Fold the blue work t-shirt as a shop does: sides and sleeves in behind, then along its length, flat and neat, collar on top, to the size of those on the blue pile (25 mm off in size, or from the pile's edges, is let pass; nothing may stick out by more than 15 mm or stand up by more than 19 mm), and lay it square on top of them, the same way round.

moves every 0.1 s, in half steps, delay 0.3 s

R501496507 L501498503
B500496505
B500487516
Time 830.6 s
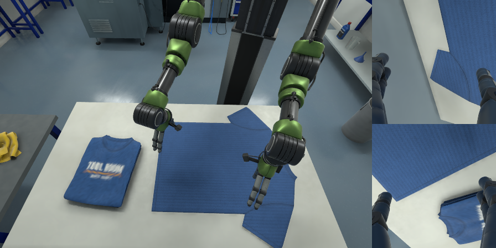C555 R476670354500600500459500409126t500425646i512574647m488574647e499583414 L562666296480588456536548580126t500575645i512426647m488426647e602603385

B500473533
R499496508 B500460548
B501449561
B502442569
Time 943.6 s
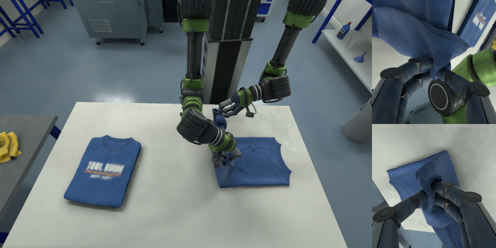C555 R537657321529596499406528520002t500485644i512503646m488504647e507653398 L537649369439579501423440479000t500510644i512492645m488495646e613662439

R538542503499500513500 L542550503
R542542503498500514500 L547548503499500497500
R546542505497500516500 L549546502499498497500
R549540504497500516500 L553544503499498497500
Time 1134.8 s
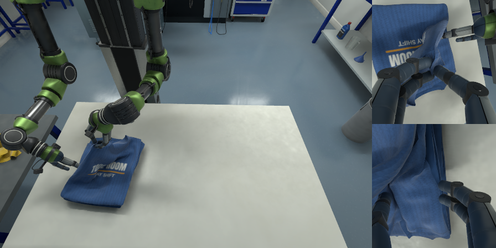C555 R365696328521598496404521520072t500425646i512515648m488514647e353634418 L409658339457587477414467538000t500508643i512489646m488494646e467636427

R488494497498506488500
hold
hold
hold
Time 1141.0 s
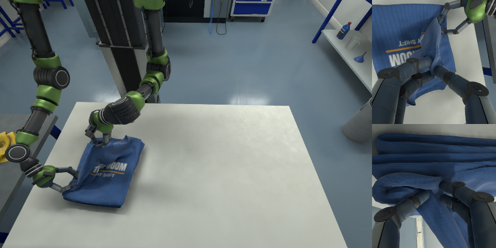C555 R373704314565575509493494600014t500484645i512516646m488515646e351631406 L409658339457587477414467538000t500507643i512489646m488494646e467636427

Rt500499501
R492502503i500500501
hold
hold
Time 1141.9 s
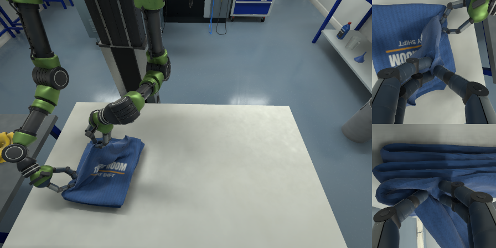C555 R370704314565575510493494600015t500482646i512515647m488515646e350631406 L409658339457587477414467538000t500507643i512489646m488494646e467636427

R487466520492500492500
R487472531491502492500
R488482547491502492500
R492490564491502492500
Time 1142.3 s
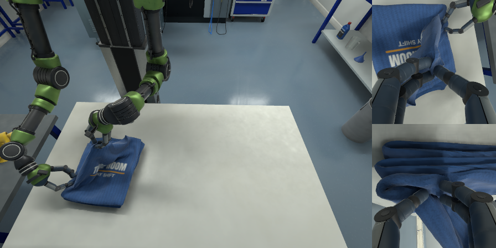C555 R369701315566574508493495600015t500483646i512516647m488515646e350632408 L409658338457587477414467538000t500507643i512489646m488494646e466636427

R500494576491502492500
R508496582489502491500
R517498577491502492500
R524500571491502490500
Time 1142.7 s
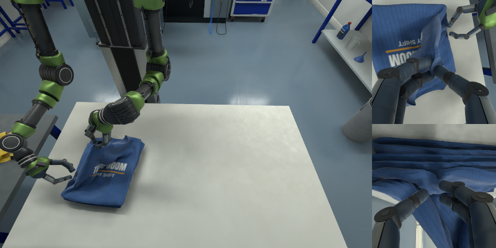C555 R367698322569572504494500600015t500483646i512516647m488515646e350634416 L409658339457587477414467538000t500507643i512489646m488494646e467636427

R531502565493500491500
R535502561493498491500
R538504553495498491500
R535502546495498491500
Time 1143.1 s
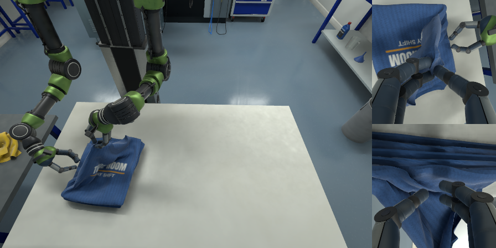C555 R369697333573569499495506600015t500483646i512516647m488515646e354636429 L409658339457587477414467538000t500507643i512489646m488494646e467636427

R529502534
R520502524
R513502514499500497500
R508500508
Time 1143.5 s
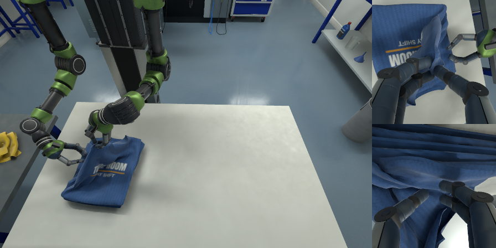C555 R375698341576565498495509599015t500483646i512516647m488515646e357636437 L409658339457587477414467538000t500507643i512489646m488494646e466636427

hold
hold
hold
R504498502
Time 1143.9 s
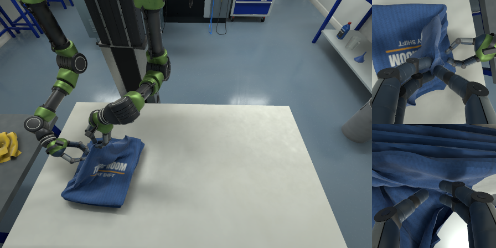C555 R377698344577564498495510599015t500483646i512516647m488515646e358636440 L409658338457587477414467538000t500507643i512489646m488494646e466636427

R508498501
R515498500
R524498500
R536498498499500502500
R544498499
R549498497
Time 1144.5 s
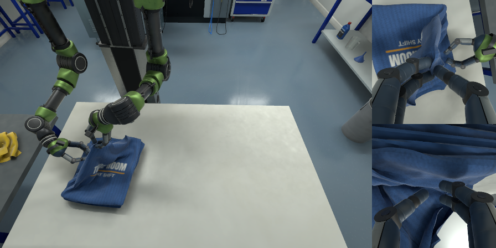C555 R378698343577564498495510599015t500483646i512516647m488515646e358636441 L409658339457587477414467538000t500507643i512489646m488494646e466636427

R551498498
R554498497499500502500
R554498497
R555498498
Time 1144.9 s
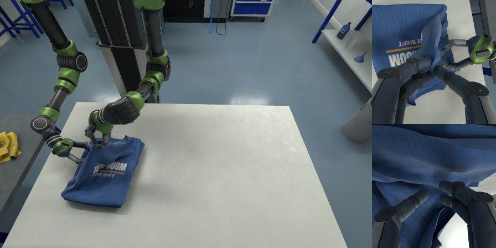C555 R385698343576565498495510599015t500483646i512516647m488515646e358636442 L409658339457587477414467538000t500507643i512489646m488494646e466636427

R555500498501500503500
R555500498
R554502497
R553504499499500502500
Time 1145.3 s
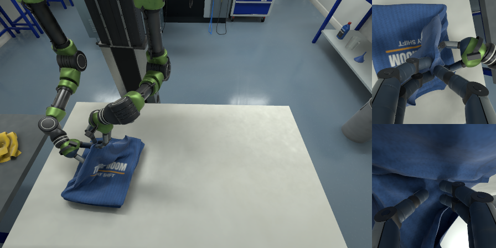C555 R393698342576566498494510599015t500483646i512516647m488515646e357636443 L409658339457587477414467538000t500507643i512489646m488494646e466636427

R551506498498500504500
R546506500
R539506500
R528504501501500503500
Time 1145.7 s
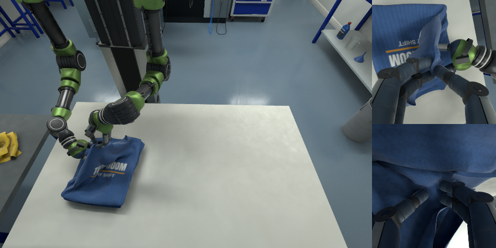C555 R401699342575567498494509599015t500483646i512516647m488515646e356636442 L409658338457587477414467538000t500507643i512489646m488494646e466636427

R520504500
hold
R506500502
hold
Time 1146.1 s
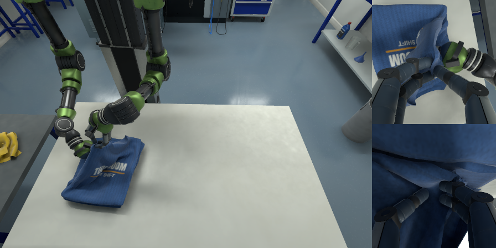C555 R407700341573568498494509599015t500483646i512516647m488515646e356636441 L409658339457587477414467538000t500507643i512489646m488494646e466636427

hold
hold
hold
R502500501 L499500502
L498502504
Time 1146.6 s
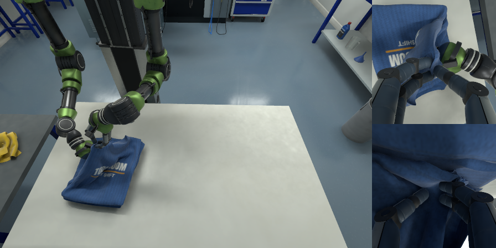C555 R408700341573568498494509599015t500483646i512516647m488515646e356636441 L409658339457587477414467538000t500507643i512489646m488494646e466636427

R504500500503498499500 L498506504
R506500501505496498500 L498510506
R509502499508494497500 L495514507502500501500
R510502498510492498500 L494518508
R510502498510492498500 L494518508
R510502498509492499500 L494518508503498499500
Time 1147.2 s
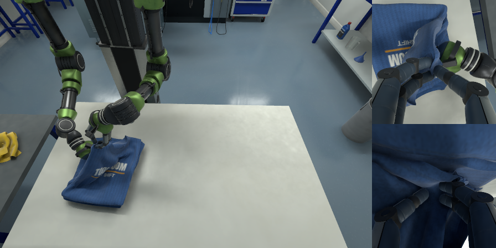C555 R409700341574568500493507599015t500483646i512516647m488515646e356636440 L408659339457587477414467538000t500507643i512489646m488494646e467636427

R510502498507492499500 L494516508
R510502498507492499500 L494514508
R507502499507494499500 L495512507
Rt500500499i500500499 L498508506
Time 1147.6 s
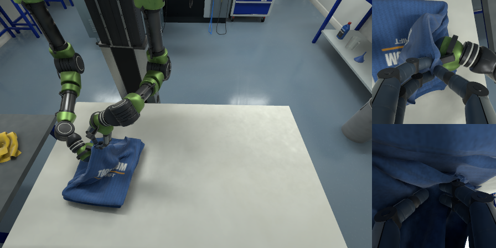C555 R410701341574567507489502599015t500483646i512516647m488515646e356636436 L407662340457587478414467538000t500508643i512489646m488494646e467636428

R502500501503498499500
hold
hold
hold
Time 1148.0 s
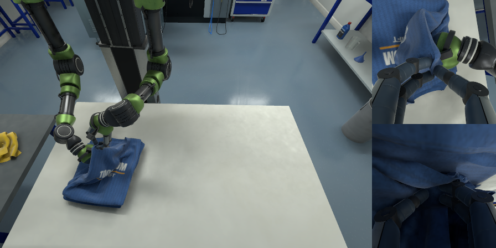C555 R411701340574566511486499599015t500483646i512515646m488515646e357636433 L407664340457588478413467537000t500508643i512489646m488494646e467636429

Ri500500501 L499500502
R499498502t500491500i500509501m500509500
R497496503t500487500i500512501m500511500
R490492502497502501500t500489500i500513500m500509500
R483486504496504500500t500493500i500511500
R474482504495506502500
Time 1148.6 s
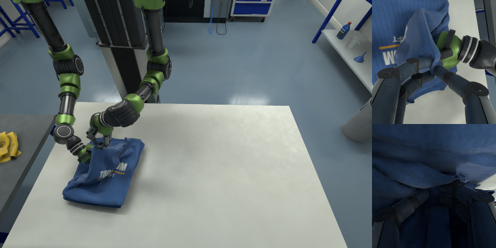C555 R411701340575566512485499599017t500482645i512517646m488516647e357636432 L407665341457588478413467537000t500508643i512489646m488494646e467636429

R466480503496504505500t500498500i500503500m500499500
R460480502497504507500t500506499i500494499m500495499
R455482503499502508500t500513497i500487498m500490498
R454484502499502508500t500517495i500484496m500488496
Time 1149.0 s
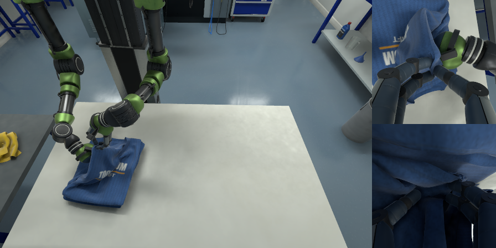C555 R409699340574566509487500599039t500471645i512530647m488525647e356636434 L407665340457588478413467537000t500508643i512489646m488494646e467636429

R452486501499502508500t500498502i500500501m500505501
R452490501501500509500t500492503
R452492501501500507500
R452494499501500507500m500504501
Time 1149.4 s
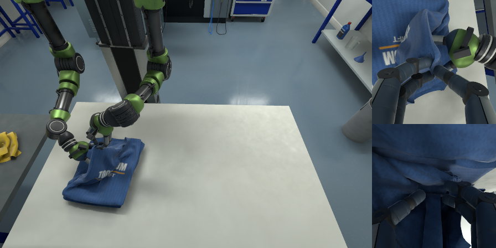C555 R403697340572569507489501599020t500481643i512520645m488517645e356636437 L407665341457588478413467537000t500508643i512489646m488494646e467636429

R455494498
R461496499500500504500
R471498501
R482498501500500504500
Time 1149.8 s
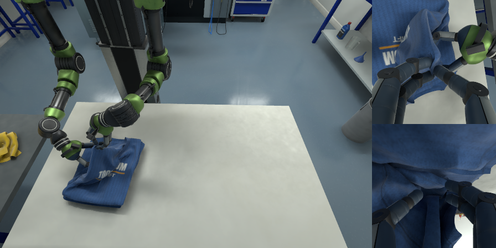C555 R395696340569572507489501599034t500474645i512525647m488525647e356636438 L407665341457588478413467537000t500508643i512489646m488494646e467636429

hold
hold
R499500502
hold
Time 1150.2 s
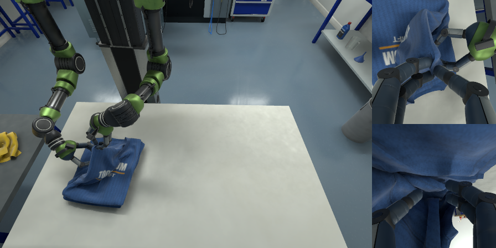C555 R390695340568573507489500599034t500474646i512525647m488525647e356636438 L407665340457588478413467537000t500508643i512489646m488494646e467636429

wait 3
R495498502t500492500i500508500m500508500 L498500504
R488498502t500483500i500517500m500517500 L498502506
R475498502t500476500i500524500m500524500 L497504507503500499500
R462500501498502499500t500479500i500522500m500522500 L493508510
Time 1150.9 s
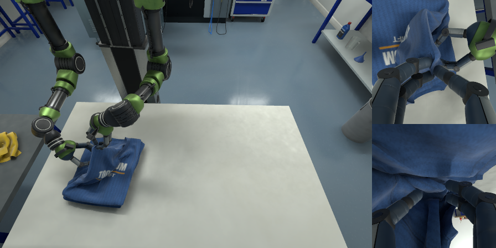C555 R389695340567574507489500599035t500473646i512525647m488525647e356636438 L407665341457588478413467537000t500508643i512489646m488494646e467636429

R447500501 L490510513503498497500
R437500504498504499500 L487514516504498495500
R429498502 L483518519505498493500
R426498505499504502500 L480520522507498494500
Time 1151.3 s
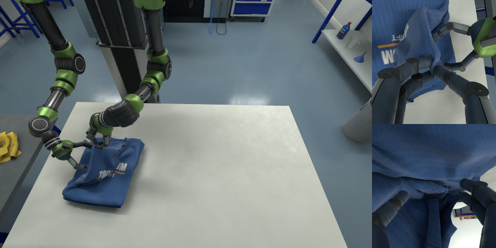C555 R385695340567574507490500599082t500450646i512549647m488549647e356636437 L406666341457588479413467537000t500508643i512489646m488494646e467636429

R425500502499504502500 L479522524507496494500
R427502503499504502500 L479524524507496494500
R427506503499504502500 L479524524507496494500
R426510505499506502500 L479524524507498494500
